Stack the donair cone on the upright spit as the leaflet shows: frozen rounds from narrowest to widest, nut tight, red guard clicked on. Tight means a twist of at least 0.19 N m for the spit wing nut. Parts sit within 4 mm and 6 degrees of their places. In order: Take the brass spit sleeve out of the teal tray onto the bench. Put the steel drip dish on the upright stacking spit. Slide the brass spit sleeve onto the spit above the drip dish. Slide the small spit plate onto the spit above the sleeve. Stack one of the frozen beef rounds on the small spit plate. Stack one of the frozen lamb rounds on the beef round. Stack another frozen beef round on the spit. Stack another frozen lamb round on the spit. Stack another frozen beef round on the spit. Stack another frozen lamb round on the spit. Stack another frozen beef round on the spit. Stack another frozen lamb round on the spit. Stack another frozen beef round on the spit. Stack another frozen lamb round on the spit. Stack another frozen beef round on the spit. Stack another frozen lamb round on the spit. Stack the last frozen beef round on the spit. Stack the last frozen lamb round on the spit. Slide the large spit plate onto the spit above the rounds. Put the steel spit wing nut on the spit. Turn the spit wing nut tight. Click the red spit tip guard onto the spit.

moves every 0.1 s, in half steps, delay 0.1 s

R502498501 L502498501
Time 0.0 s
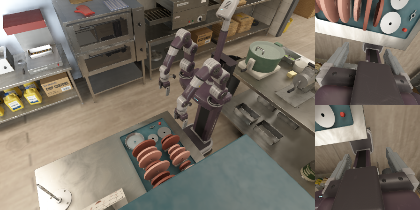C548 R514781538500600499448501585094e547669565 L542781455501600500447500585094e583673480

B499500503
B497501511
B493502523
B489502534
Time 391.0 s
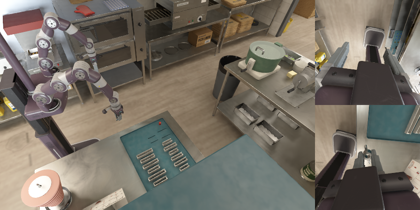C548 R426782463501600501568500427021e390666460 L369748573499600500534500406094e325638558

R468476399498526500500
R464478402498528500500
R461478405498528500500
R459476403499528502500
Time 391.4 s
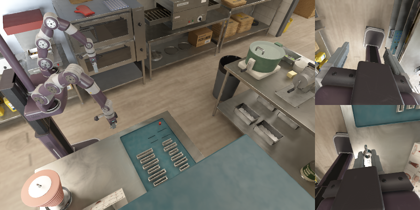C548 R419778441501600501552500414021e385660446 L369748573499600500534500406094e325638558

R457476404499528502500
R453478405498530500500
R449478406498530500500
R447478408499530502500
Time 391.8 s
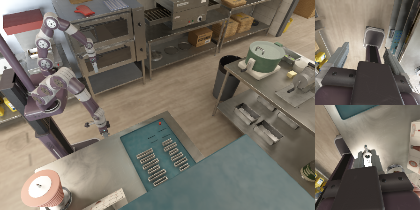C548 R409773420501600501532501405021e378656432 L369748573499600500534500406094e325638558

R444478409499530502500
R442478412498530500500
R441478414498530500500
R437478415499530502500
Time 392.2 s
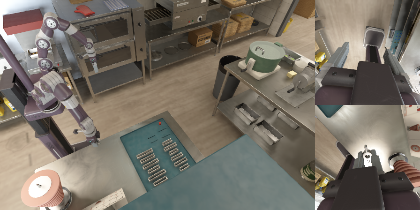C548 R398769400501600501509501400021e368653421 L369748573499600500534500406094e325638558

R435476416499530502500
R432476419498530500500
R430478419498530500500
R428478421499530502500
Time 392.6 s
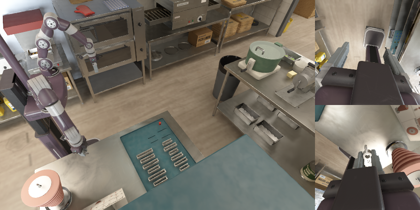C548 R384765382501600501487501401021e358652412 L369748573499600500534500406094e325639558

R425478424499528502500
R423478427499528502500
R421478427499528502500
R418478430499526502500
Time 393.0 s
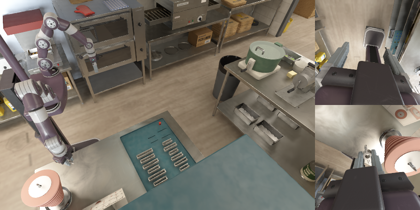C548 R368761365500600501466501406021e347652405 L369748573499600500534500406094e325639558

R417478433498526500500
R416478437498526500500
R414476439499526502500
R412478440499524502500
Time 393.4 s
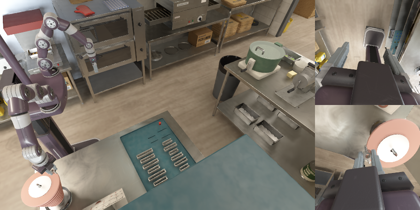C548 R350756351500600500448500414021e337653400 L368748573499600500534500406094e325639558

R411482442500524502500
R417488449500522502500
R446516468498514500500
R476540488498506500500
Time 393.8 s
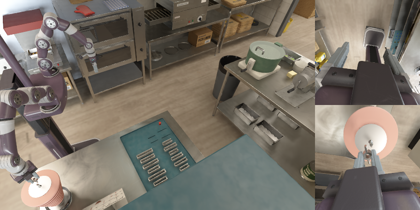C548 R335754340500600501437501422021e329656396 L368748573499600500534500406094e325639558

R493530498
hold
hold
hold
